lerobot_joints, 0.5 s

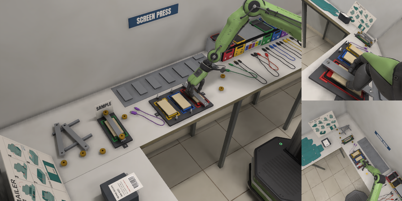R joints -54 130 91 -3 130, 547 -437 41, -1 -2 -100, 100 0 -1, 26, tips 15 26 124, 24 67 125, 7 68 126, -10 43 56. Torso joints 612. Base. Camera 1348 441 1128, -37 -61 -70, -85 52 -1
{"j1.pos": -54.4, "j2.pos": 130.3, "j3.pos": 91.2, "j4.pos": -2.8, "j5.pos": 129.7, "grip.pos": 27, "thumb_x.pos": 14.8, "thumb_y.pos": 26.1, "thumb_z.pos": 124.5, "index_x.pos": 24.1, "index_y.pos": 67.3, "index_z.pos": 125.4, "middle_x.pos": 6.7, "middle_y.pos": 67.7, "middle_z.pos": 125.5, "ring_x.pos": -9.9, "ring_y.pos": 42.8, "ring_z.pos": 55.7, "t1.pos": 612.4, "forward.pos": 0.0, "left.pos": 0.0, "turn_left.pos": 0.0}

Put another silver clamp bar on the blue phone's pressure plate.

{"j1.pos": -51.2, "j2.pos": 127.4, "j3.pos": 91.3, "j4.pos": -0.3, "j5.pos": 127.0, "grip.pos": 31, "thumb_x.pos": 14.8, "thumb_y.pos": 24.3, "thumb_z.pos": 124.5, "index_x.pos": 24.1, "index_y.pos": 68.6, "index_z.pos": 125.4, "middle_x.pos": 6.6, "middle_y.pos": 69.1, "middle_z.pos": 125.6, "ring_x.pos": -9.9, "ring_y.pos": 40.8, "ring_z.pos": 63.7, "t1.pos": 612.4, "forward.pos": -0.2, "left.pos": 0.0, "turn_left.pos": 0.0}
